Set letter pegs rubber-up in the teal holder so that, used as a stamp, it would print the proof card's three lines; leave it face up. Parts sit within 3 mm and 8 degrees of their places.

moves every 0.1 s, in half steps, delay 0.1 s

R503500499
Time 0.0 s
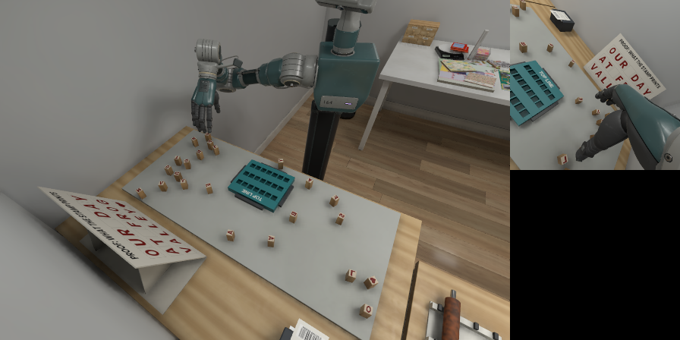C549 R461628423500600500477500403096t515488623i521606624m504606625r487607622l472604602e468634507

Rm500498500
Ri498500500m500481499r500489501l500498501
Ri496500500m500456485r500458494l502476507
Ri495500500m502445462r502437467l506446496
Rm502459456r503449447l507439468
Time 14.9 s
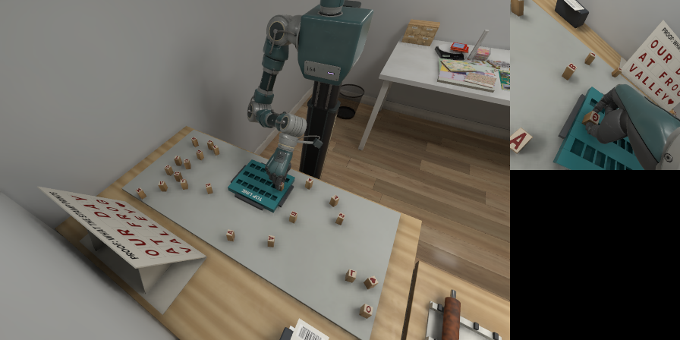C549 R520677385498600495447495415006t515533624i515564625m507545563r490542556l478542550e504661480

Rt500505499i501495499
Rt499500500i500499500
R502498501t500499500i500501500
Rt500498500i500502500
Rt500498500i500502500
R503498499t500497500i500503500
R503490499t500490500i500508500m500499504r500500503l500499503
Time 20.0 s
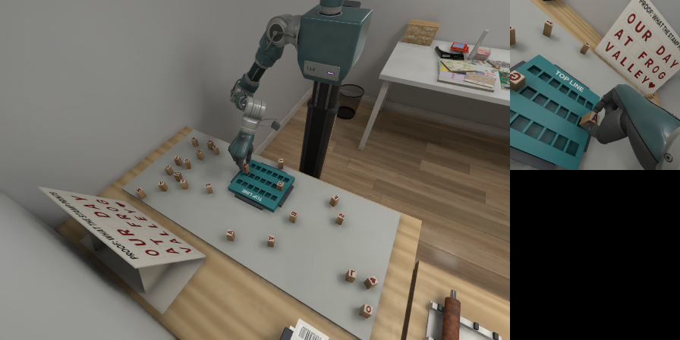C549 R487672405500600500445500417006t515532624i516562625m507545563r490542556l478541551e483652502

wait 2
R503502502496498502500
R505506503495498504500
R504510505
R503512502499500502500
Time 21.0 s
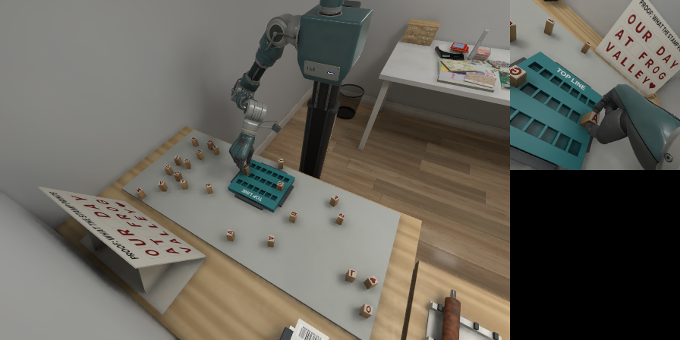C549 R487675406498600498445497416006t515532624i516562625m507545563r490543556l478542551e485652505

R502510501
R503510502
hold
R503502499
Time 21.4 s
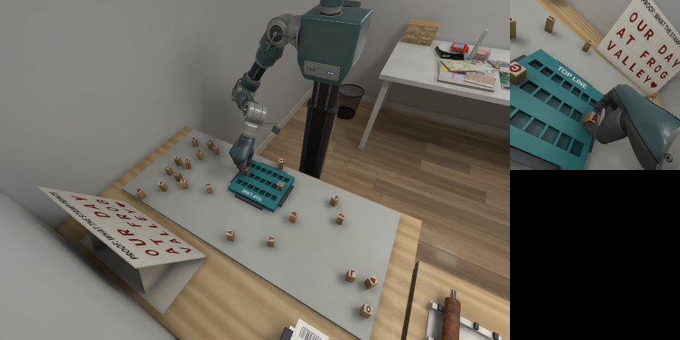C549 R487677406498600498445497416006t515532624i516562625m507545563r490543556l478542551e485652506

hold
hold
Rt501508498i501493498
R502498501t500503499i500497499
Rt500499500i500501500
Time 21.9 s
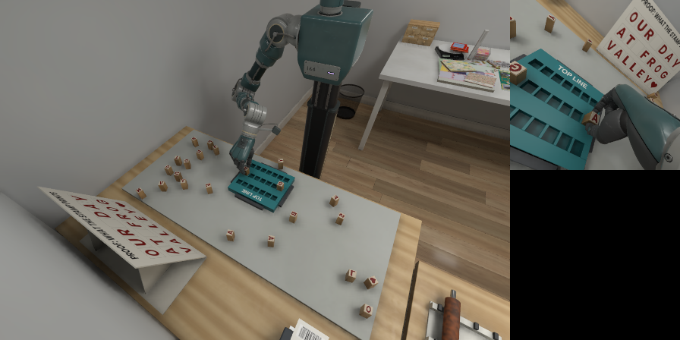C549 R487677406498600498445497416006t515532624i516562625m507545563r490543556l478542551e485652506

Rt500499500i500501500
Rt500498500i500502500
R504496501t500498500i500502500
R504488501t500493500i500506500m500499502r500499501l500499501
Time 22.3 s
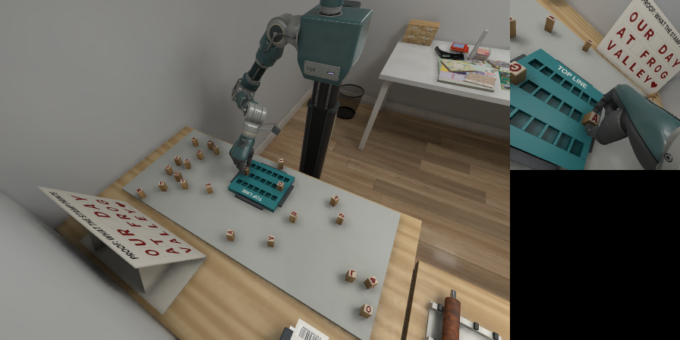C549 R487677406498600498445497416009t515530624i515564625m507545563r490543556l478542551e485652506

R503476499t500488500i500511500m500499505r500499502l500499504
R500462500m500498507r500498506l500499503
R494454501m499499507r500499504l501499505
R476458504500498500500m499500506r500499507l501499504
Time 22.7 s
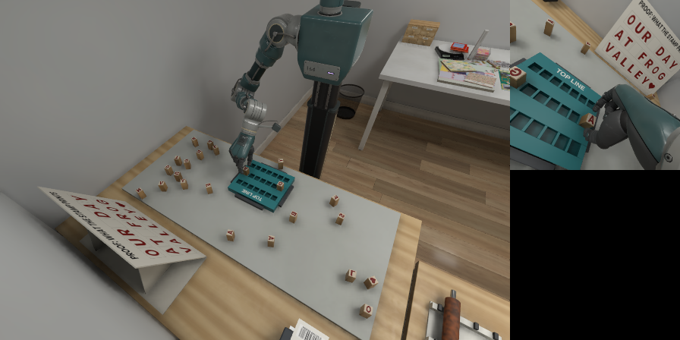C549 R487673406498600498445497416024t515520624i515574625m507544567r490542558l478540554e484652504

R451470506r500499505l501499504
R411484509500496500500m500500503r500499503
R378494511501494498500r500500502
R357498514501492498500m500500501r500500501l500500501
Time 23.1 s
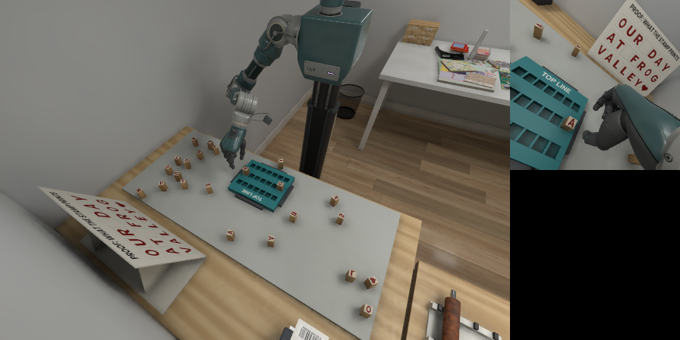C549 R477667407498600498447497415027t515518624i515576625m506543573r490540565l479539559e478647506

R350498514500492500500
R350498514500492500500
R348498513502492501500
R348498513502492501500
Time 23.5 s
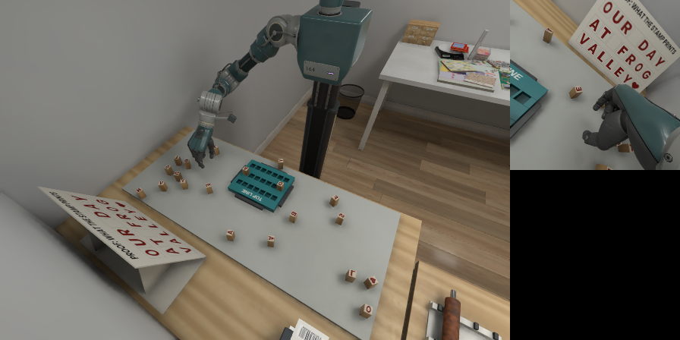C549 R446667410500600499452499412027t515517624i515576625m506543574r490540566l478539560e467636512

R351502515500494500500
R371508514499494502500
R397516511
R435518508501496503500
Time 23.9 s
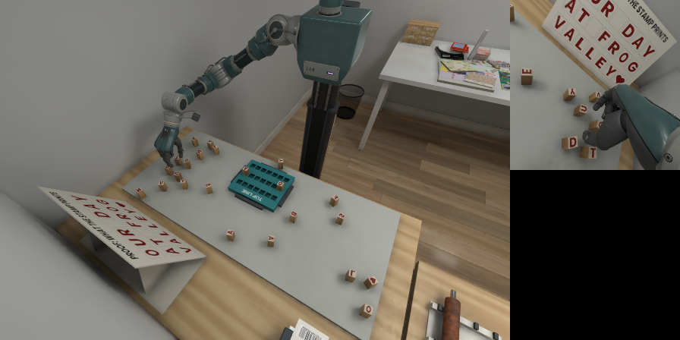C549 R415668412501600500457500410027t515517624i515576625m506543574r490540566l478539560e460629509

R469516504
R492508502
hold
hold
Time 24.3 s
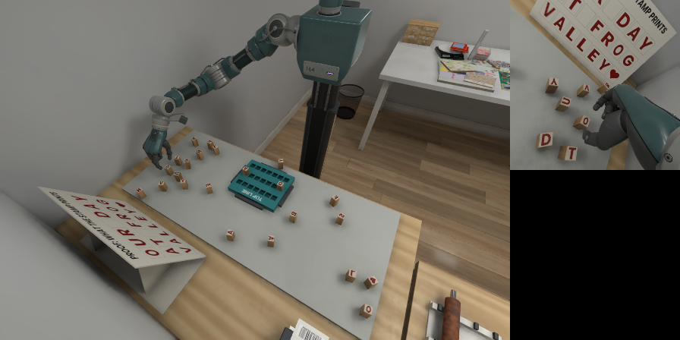C549 R406671413500600500459500409027t515517624i515576625m506543574r490540566l478539560e459628505

hold
R504512498t500503500i500498500
R505526496t500505500i500496500
R507536497t500505500
R504534501t500504500i500496500
